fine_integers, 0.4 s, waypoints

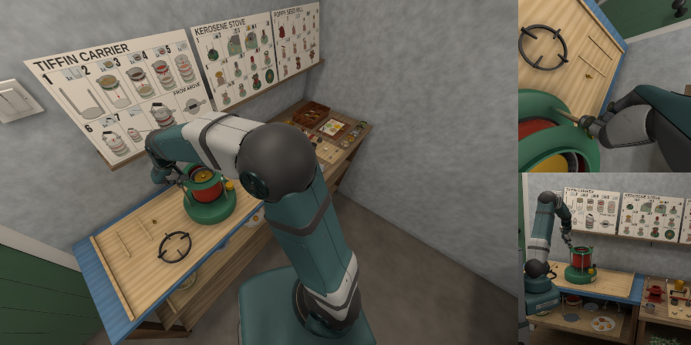R 492 388 252, 50 -28 -82, -11 92 -38, 0, tips 46 49 117, 23 50 122, 6 44 74. Base. Camera 18 161 773, 65 -10 -75, -15 -99 0
49183,38832,25159,-2777,25868,-4743,0,4578,4874,11746,2304,4952,12153,639,4375,7449,0,0,0

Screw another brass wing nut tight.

49204,38702,25241,-2672,25903,-4744,979,5894,2349,11803,2571,5577,12087,658,4378,7393,-7,0,7
